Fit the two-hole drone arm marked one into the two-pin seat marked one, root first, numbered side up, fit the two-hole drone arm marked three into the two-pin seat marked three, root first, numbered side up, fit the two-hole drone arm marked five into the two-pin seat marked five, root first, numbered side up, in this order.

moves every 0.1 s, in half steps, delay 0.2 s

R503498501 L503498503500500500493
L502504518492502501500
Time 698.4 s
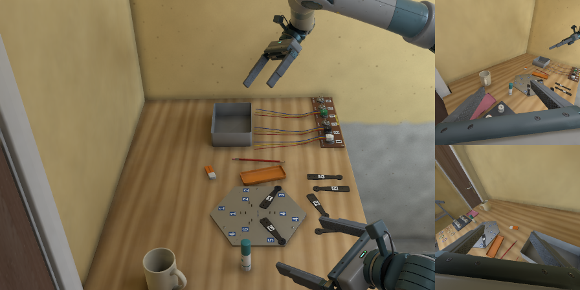C536 R522691597440549436451540577128e560606573 L532686422441540570570483569128e637713381

L501514546482506504487
L500524578470512504500
R501500504 L499534606460518505493
L498540623453522506500e439484508
L499544632449524507493e424484518
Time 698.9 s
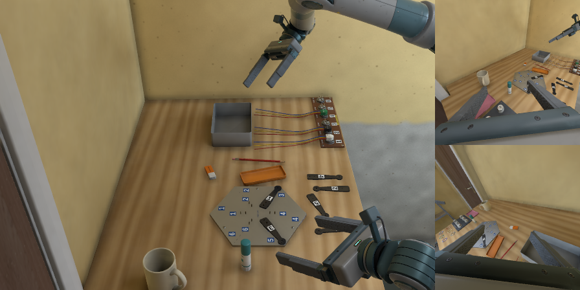C536 R522691597440549437451540577128e560606573 L532689430443547567573492568106e636712381

L498546634449526507500e407486530
L500546635451528504493e396484542
L500546635452532502500e384486555
L500544635452534502493e376486570
L500544633454534501500e374486584
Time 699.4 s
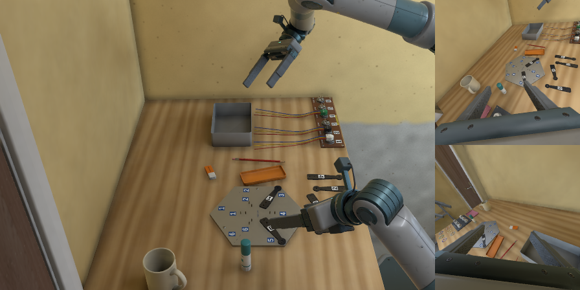C536 R521691597440549437451540577128e560606573 L531699456452567556584516552093e620709384

L500542633453536499492e375484596
L501542633455536499500e377464591
L502540635456538496493e380448588
L501542633458540495500e384424580
L501542631459542493493e388418592
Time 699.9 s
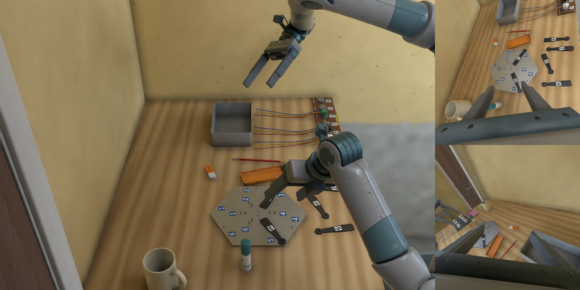C536 R521692597440549437451540577128e560606573 L530708484465584541593529521070e595705401

L501542631461542490500e394418602
L503542630464542489493e401420619
L502544628466542488500e415434633
L503552624466544486493e427436637
L504568609468544486500e445452633
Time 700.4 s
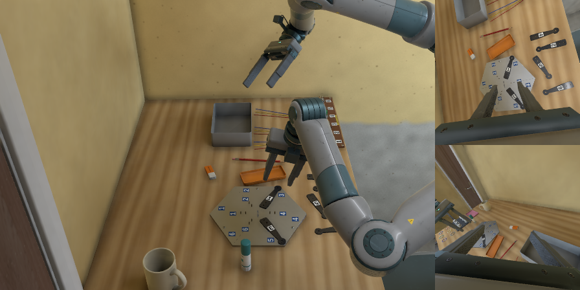C536 R521692597440549437451540577128e560606573 L529718512480595523596523485057e571689421

L505588587469544485493
L504598556475540483500
L505598528480534484500
L505572509486524490500
L504542501494514494500
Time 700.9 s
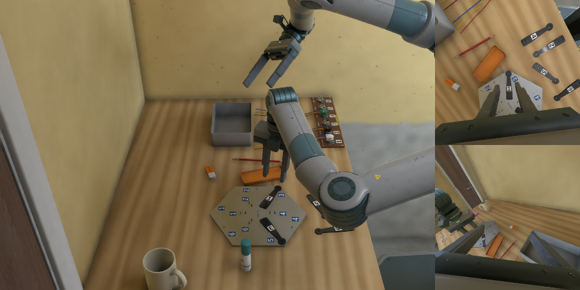C536 R521692597440549436451540577128e560606573 L529734531496600504588505453043e560681448

hold
hold
L502498499501500502500
hold
hold
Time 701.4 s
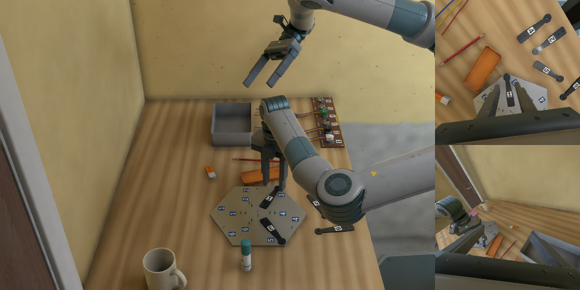C536 R522692597440549436451540577128e560606573 L530742532501600500584499445043e560683453

hold
hold
hold
L503496497
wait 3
L504500499
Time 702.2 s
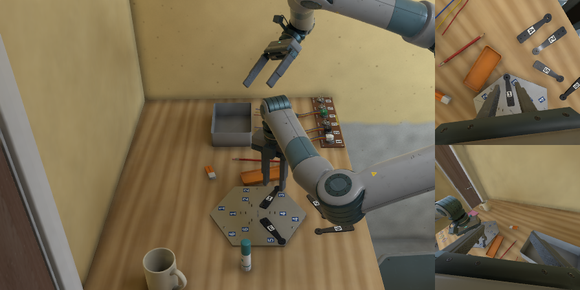C536 R522692597440549436451540577128e560606573 L530742531500600500584500445043e560683453

L502514495
L504528492
L501532491
L501524496
L501516497
L502510499
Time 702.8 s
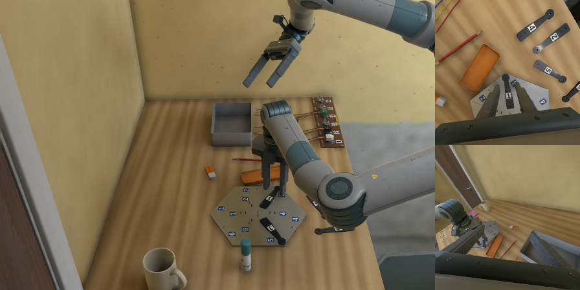C536 R522692597440549436451540577128e560606573 L530746531500600500584500445043e561685452

L504506499
hold
hold
L502498499500500500460
L502498499500500500460
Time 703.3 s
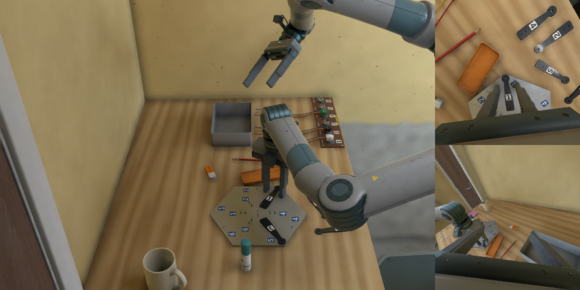C536 R522692597440549436451540577128e560606573 L530748530500600500584500445043e561686452

L502498499500500500466
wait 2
L504494499
L504490499
L504482499
L504472499
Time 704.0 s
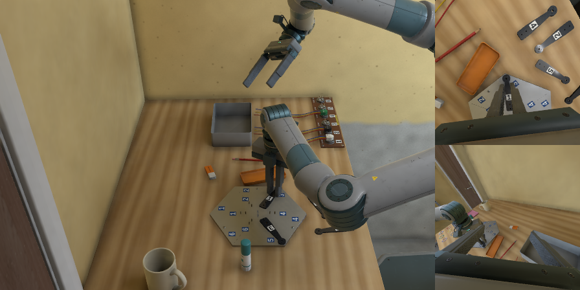C536 R521692597440549436451540577128e560606573 L530748531500600500584500445016e561686452

L504462499
L504456499
L504454499
hold
hold
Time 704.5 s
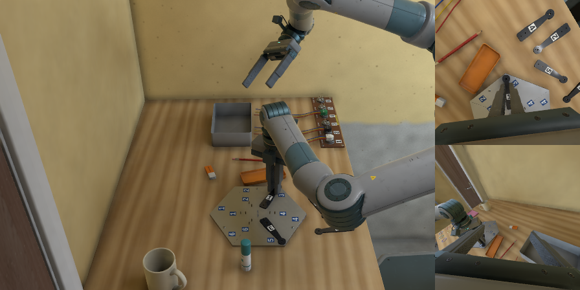C536 R521692597440549436451540577128e560606573 L530744531500600501584500445000e561685451

hold
hold
hold
hold
L504508499
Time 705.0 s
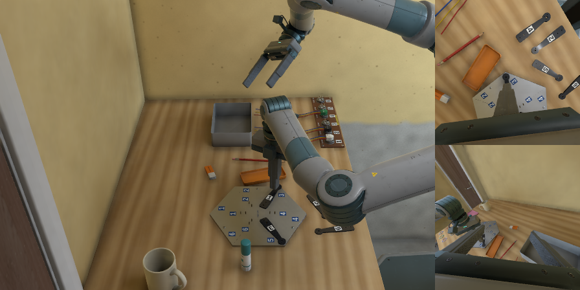C536 R521692597440549436451540577128e560606573 L530741531500600500584500445000e560682452

L502518499
L501526497
L501522497
L501516497
L502512499
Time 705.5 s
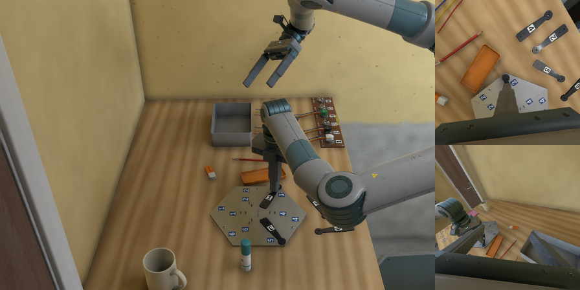C536 R521692597440549436451540577128e560606573 L530744531500600500584500445000e560684452

L502510499
L502508499
L502506499
L502500499
L502490499504500499500
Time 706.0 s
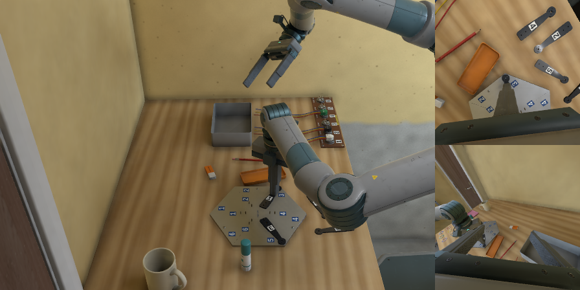C536 R522692597440549436451540577128e560606573 L530747530500600500584500445000e561685452

L502478499507500495515
L500468494518500490500
L496466489526500483530
L491470480535500477500
L487476475538500474540
L484480472540500476540
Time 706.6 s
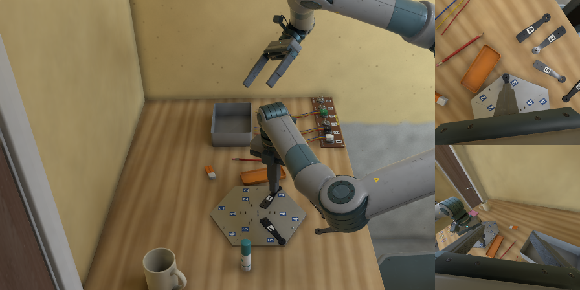C536 R522692597440549436451540577128e560606573 L530743530505600507584500445000e561685448

L483482470540500476540
L481486470538500476500
L482488472536498477500
L489490481526498485500
L496494489
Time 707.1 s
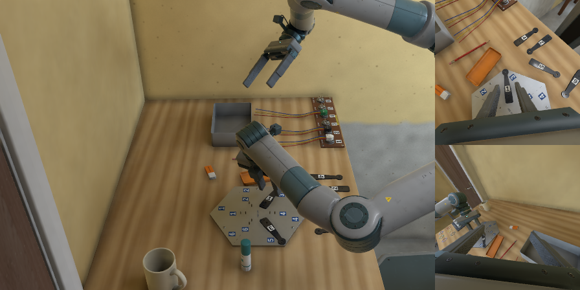C536 R522692597440549436451540577128e560606573 L526740524522591534584500445042e565689437

hold
hold
hold
hold
hold
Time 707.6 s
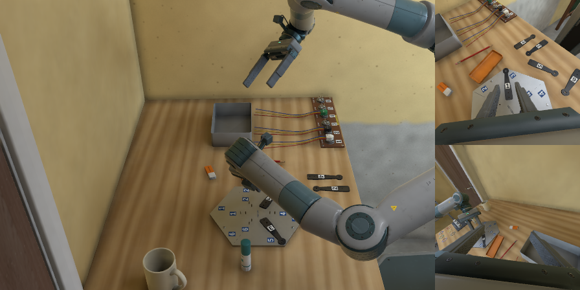C536 R522692597440549436451540577128e560606573 L525739522528585544584501446042e567691434

hold
hold
L503498501
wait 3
L503516501499502498500
L501530504
L503538503
L501532502
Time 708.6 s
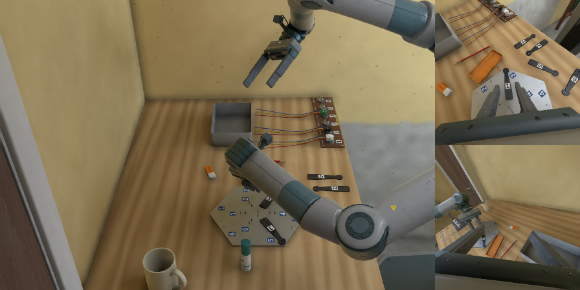C536 R522691597440549436451540577128e560606573 L525740522529585544584500445042e567691434

L502526499
L502520499
hold
hold
L502500499
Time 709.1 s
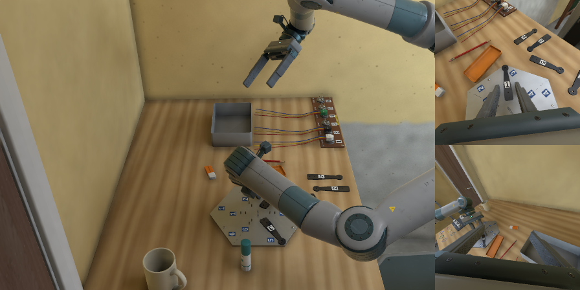C536 R522692597440549436451540577128e560606573 L525747523529585544584500445042e568694436

L502500499500500500460
L502500499500500500460
L502500499500500500462
hold
hold
L502496499
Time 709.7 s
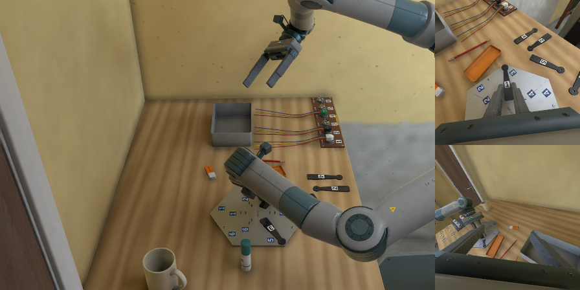C536 R522692597440549436451540577128e560606573 L525747523529585544584500445023e568695436

L502490499
L502484499
L503476501
L503468501
L502462499
L502470499
L502482499
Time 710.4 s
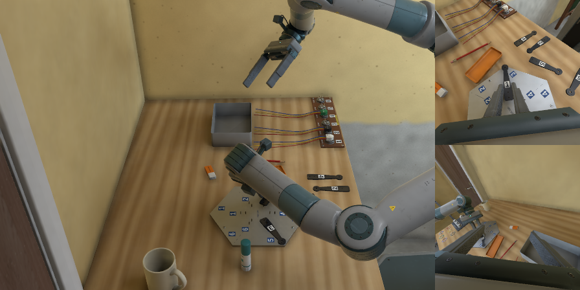C536 R522692597440549436451540577128e560606573 L525743523529585544584500445023e568693436

hold
hold
hold
L496492499500478500500
L487486498500456500500
L480484496500438500500
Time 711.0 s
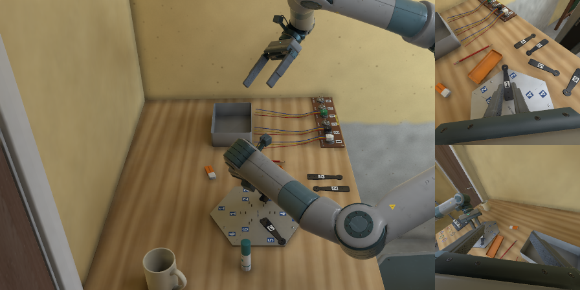C536 R521692597440549436451540577128e560606573 L525740523529585544584500445023e567692435

L475486494502432499500e527522455
L472488493502430499500e528524459
L469492490502430499500
L469494490500432500500
L468496488500432500500
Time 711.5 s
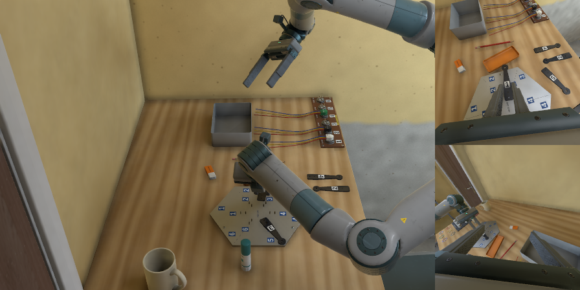C536 R522692597440549436451540577128e560606573 L520738522508585552599499486023e571695427

L470496487501430502500
L469496485501430502500
L470496487501430502500
L469498485500430500500
L469498483500430500500
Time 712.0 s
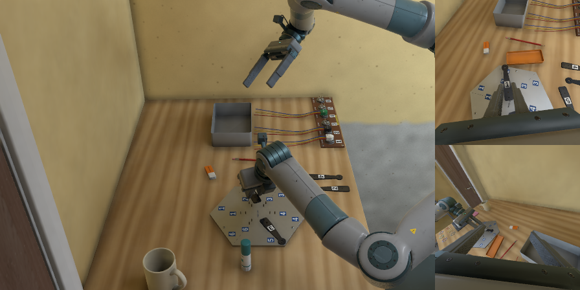C536 R522691597440549436451540577128e560606573 L513738519481585549593500536023e576698421

L471500483500430500500
L473500482501430502500
L475502481501430502500
L475504481501430502500
L476506479500430500500
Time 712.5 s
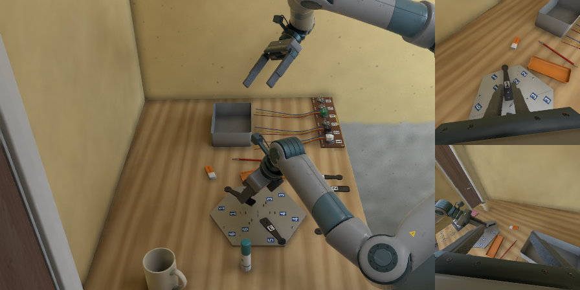C536 R521692597440549436451540577128e560606573 L506738516460585534565500576023e577702423

L479510482498430501500
L483514481498432501500
L489518487498444501500
L495520491498458501500e496512537
L500514494e496502520
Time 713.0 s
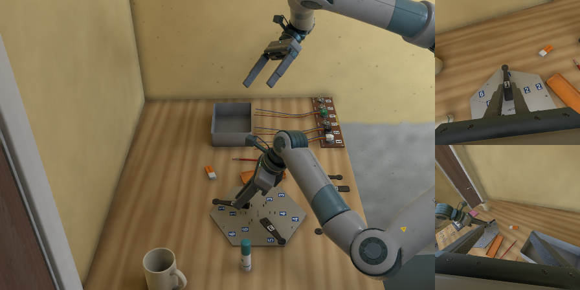C536 R521692597440549436451540577128e560606573 L501740512448585511520500598023e577707432

hold
hold
L502498499
hold
hold
hold
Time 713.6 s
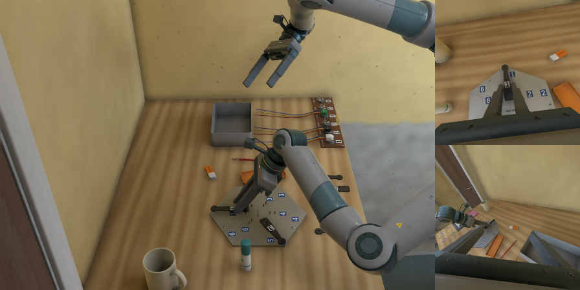C536 R522692597440549436451540577128e560606573 L501742511447585503507501600023e576708437

L502500499501498502500
L499504498
L501508497
L501510497
L501510497
L502508499
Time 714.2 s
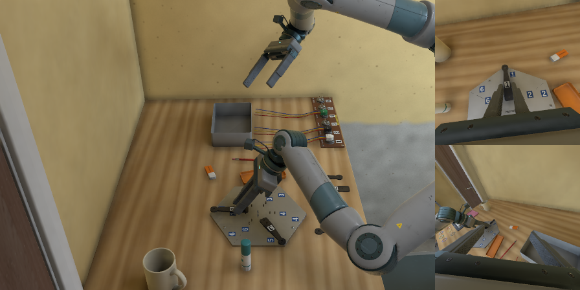C536 R522692597440549436451540577128e560606573 L501743511446584503506500600023e576709437

L502510499
L502510499
L502512499
L502512499
hold
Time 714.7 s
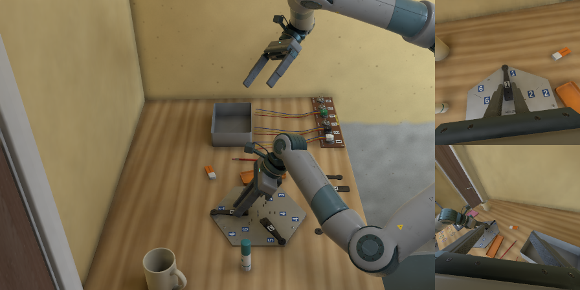C536 R522692597440549436451540577128e560606573 L500746510446584503506500600023e577710437

hold
hold
hold
L502502499501500497519
L502500499
L502498499
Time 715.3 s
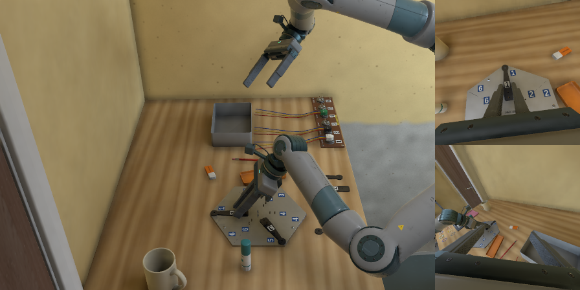C536 R522692597440549436451540577128e560606573 L500747510446584503506500600023e578710437

L501496496
L501484496
L501468497500506500500
L508450499497524497500
L518442496495544491500
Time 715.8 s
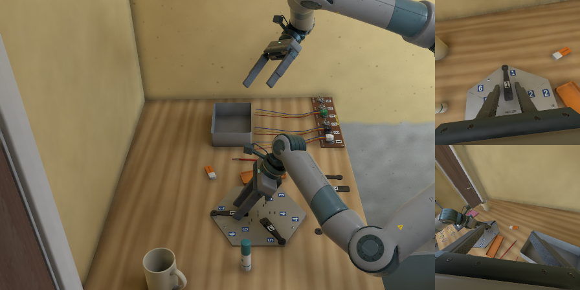C536 R521692597440549436451540577128e560606573 L500746510447585503506500600042e577710437

L531446487494560489500
L545456478496568489500
L557472470499572492500
L562482466502574493500
L566494465503574497500
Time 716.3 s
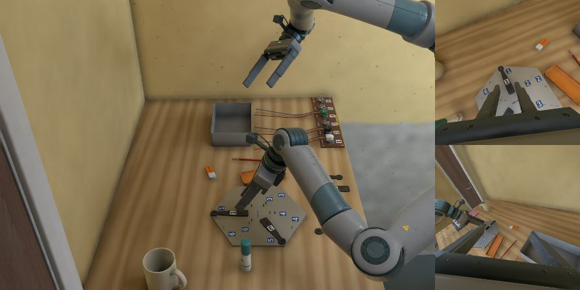C536 R522692597440549436451540577128e560606574 L506736508455588517539502592042e575702428

L564504465506574500500
L559518469508572504500
L549528477510568505500
L533524486508548506500
hold
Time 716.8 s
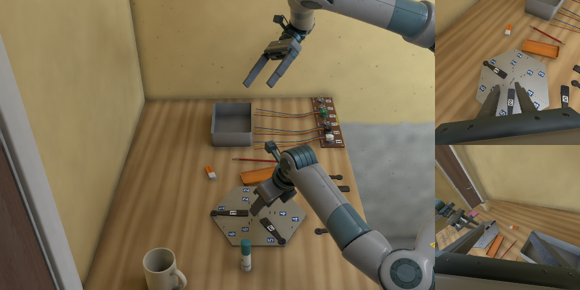C536 R522691597440549436451540577128e560606574 L518736501471587539580500560042e583698409

hold
L503500501500502500500
hold
hold
L502498499
hold
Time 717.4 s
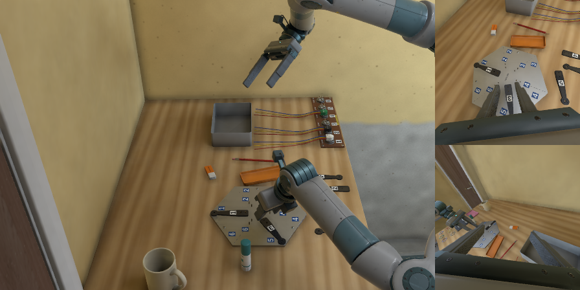C536 R521692597440549436451540577128e560606573 L521739500476586546589500546042e588699403

hold
L502514499
L502528499
L502536499
L503530501498502501500
L503524501
L503518501
